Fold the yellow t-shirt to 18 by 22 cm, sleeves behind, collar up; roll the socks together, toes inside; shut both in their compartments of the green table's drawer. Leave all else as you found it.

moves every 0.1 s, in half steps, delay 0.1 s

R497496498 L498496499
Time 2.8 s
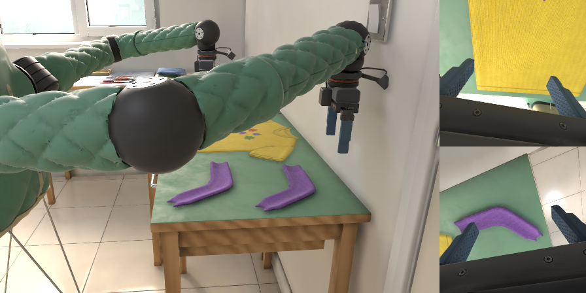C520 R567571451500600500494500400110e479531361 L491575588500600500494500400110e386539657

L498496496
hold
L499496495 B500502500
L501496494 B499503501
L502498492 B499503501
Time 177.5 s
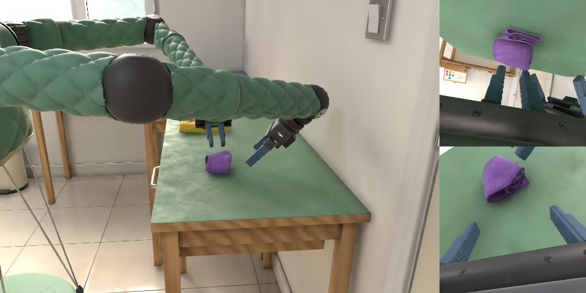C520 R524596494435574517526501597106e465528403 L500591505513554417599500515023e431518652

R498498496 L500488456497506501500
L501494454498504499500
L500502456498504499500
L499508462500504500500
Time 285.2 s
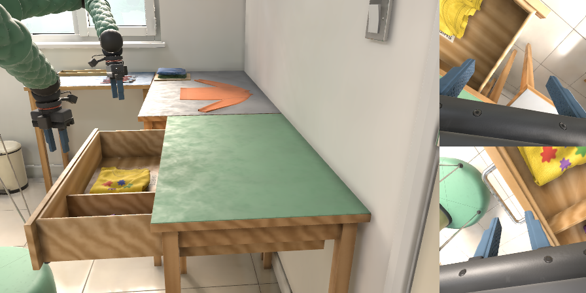C520 R377604522506600504598495479036e395496408 L401584616506599487456515588108e342486728

R473542507492466486497e525556533 Le506504497
R478546506493470484500e523558532 Le509502496
R483548506496476484500e514570524
R490546506499484483500e502576508
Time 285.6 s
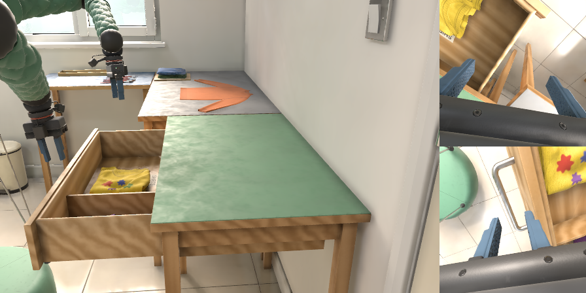C520 R373613524516599501599484501033e400508414 L402583616506599487456515588108e342486728

R494548503500490481500e499578506 Le510498494
R497542501501492479500e491574499
R500542500501494479500e484578495
R501540498501496482500e484566495
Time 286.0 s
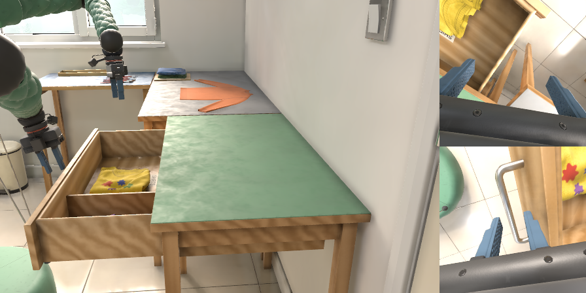C520 R372622525527596502596473507033e399520415 L401584616506599487456515588108e342486728

R503534499501498482500e492548502
R504528500501500482500e492544502
R507526500502500485500e484546495
R507522500503500488500e480542491
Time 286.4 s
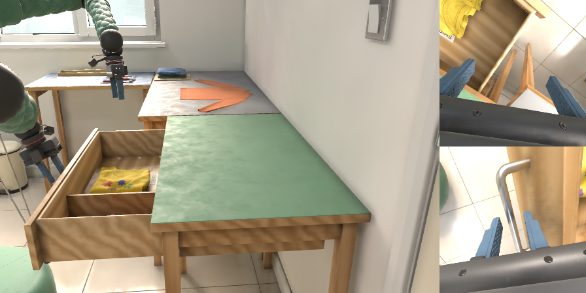C520 R373629525539592503592461508033e397532415 L401584616506599487456515588108e342486728

R505516499502500489500e481536489
R501508498
L498498499
hold
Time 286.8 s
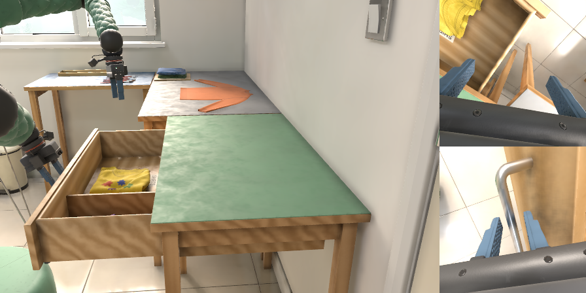C520 R374632525544590503590456508033e393540413 L401584616506599487456514588108e342486728

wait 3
L498496496
L499496495
hold
hold
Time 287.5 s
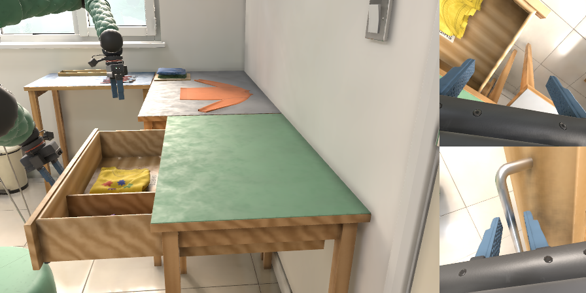C520 R374632525544590504590456508033e393540413 L402584616506599487456514589108e343486728

hold
R498498499500500500490 L505500480502492501493
R498498499500500500479 L514502457505486503485
L523504437507480504500
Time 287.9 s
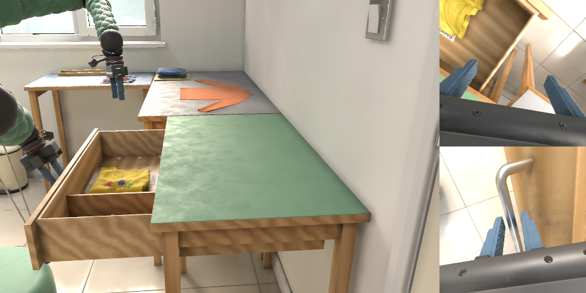C520 R374632525544590503590456508012e393540413 L403584612506599489451513586093e349485724

R499500497500500500488 L527506427507476504493e598488428
L527506419508472507500e606488416
L531506412508470507493e607492410
L533508405509468505500e607496398
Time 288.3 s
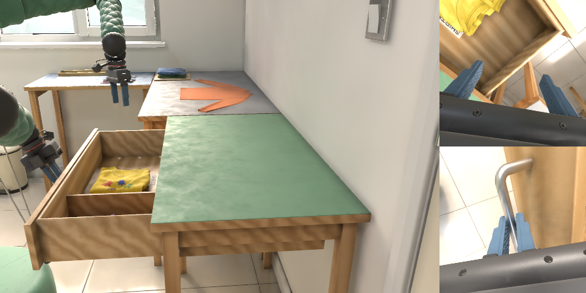C520 R374632525544590503590456508012e393540413 L408586598503600494437507578079e363483713

L531512404507468504493e597504399
L531512404504468505500e588512399
R498498499 L530510406502468504492e578514404
L526514409502470501500e568520408
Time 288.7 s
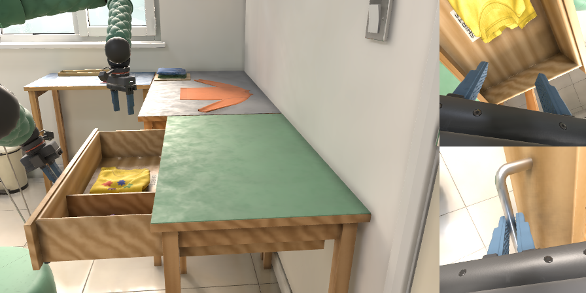C520 R374632525544590503590456508012e393540414 L416589579500600499421501561064e383482693

L526518406501470498493e564526408
L525522403500468500500e558528409
L525526399498466499493e556530401
L525532391498466499500
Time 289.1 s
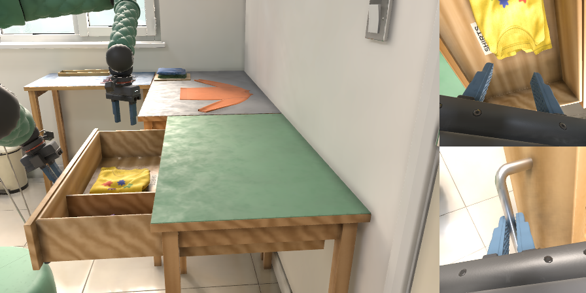C520 R374632525544590503590456508012e393540414 L422594556500600500408500539050e399487669

L526534390498464499493
L523538395500466500500e543546395
L521542401500466500492e537544399
L519542413499472497500
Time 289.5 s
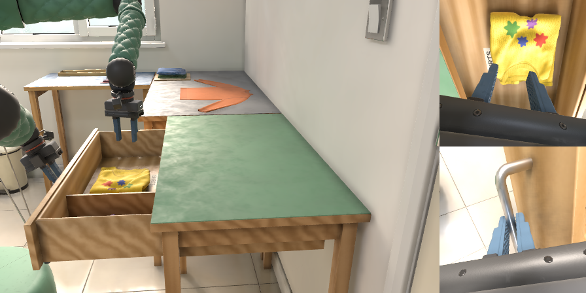C520 R374632525544590503590456508012e394540414 L427601536499600500402499518035e406493652

L517544424499474497496
L511544442498480499500
L510548452498484499500
L508550463498488499500e508544451
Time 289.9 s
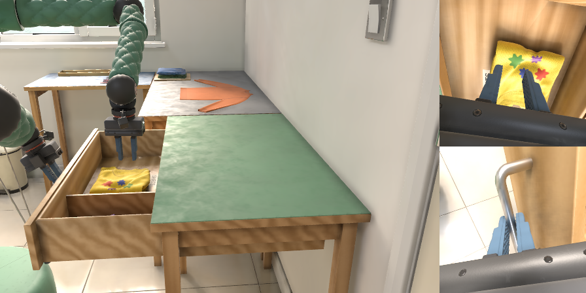C520 R374632525544590503590456508012e394540414 L430613520500600500400500499031e411504633

L505554468500490500496
L506556474501492498500
L503560479499494497500
R499498497500502500500 L503552488498496499500
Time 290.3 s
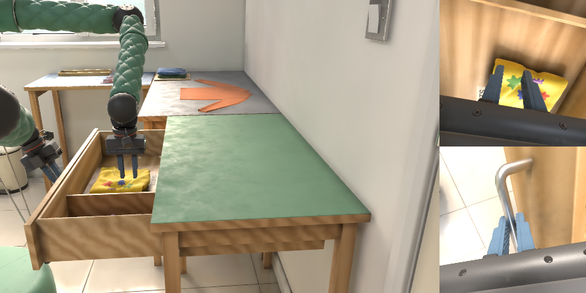C520 R374632525544590504590456508012e394540414 L432625514500600500400500493027e412512625

L499548495e500540477
L499546497e499536483
L498546499
L497540501
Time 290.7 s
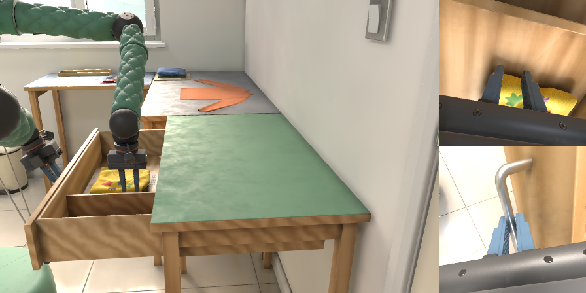C520 R374632525544590504590456508012e394540414 L432635513500600500400500492027e412519622

L499534502
L497524501
L498514503
L499504506
